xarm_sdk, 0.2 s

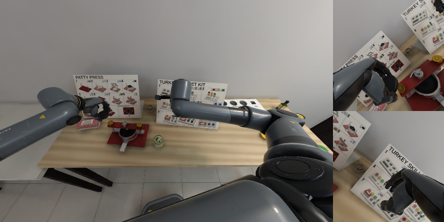R 533 -174 201, 1 0 -100, 95 -31 1, 34, tips 17 22 123, 26 72 124, 6 72 124, -13 41 66. L 577 198 200, 1 -2 -100, -91 42 -2, 45, tips 16 -14 124, 26 -76 125, 6 -77 124, -13 -42 57. Base. Camera 126 -21 644, 65 -18 -74, -27 -96 0
right.set_servo_cartesian([532.6, -174.4, 201.1, 179.6, -0.4, 72.0])
right.set_gripper_position(299)
right.move_thumb(17.0, 21.7, 123.3)
right.move_index(25.8, 71.6, 124.4)
right.move_middle(5.6, 72.4, 124.3)
right.move_ring(-13.1, 40.5, 66.5)
left.set_servo_cartesian([577.3, 198.0, 200.3, -179.1, -0.6, -114.8])
left.set_gripper_position(402)
left.move_thumb(16.2, -14.5, 123.7)
left.move_index(26.2, -76.1, 124.7)
left.move_middle(5.6, -76.5, 124.4)
left.move_ring(-13.5, -42.1, 56.9)
base.move(0.0, 0.0, 0.0)

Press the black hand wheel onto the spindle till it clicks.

right.set_servo_cartesian([532.7, -174.5, 201.0, 179.6, -0.4, 72.0])
right.set_gripper_position(297)
right.move_thumb(17.1, 21.3, 123.3)
right.move_index(25.5, 71.0, 124.3)
right.move_middle(5.6, 72.5, 124.3)
right.move_ring(-13.2, 40.5, 66.6)
left.set_servo_cartesian([559.6, 141.1, 194.8, -179.6, -0.7, -121.6])
left.set_gripper_position(273)
left.move_thumb(19.7, -49.2, 114.2)
left.move_index(24.2, -57.6, 120.7)
left.move_middle(5.6, -58.7, 118.7)
left.move_ring(-13.3, -41.4, 57.4)
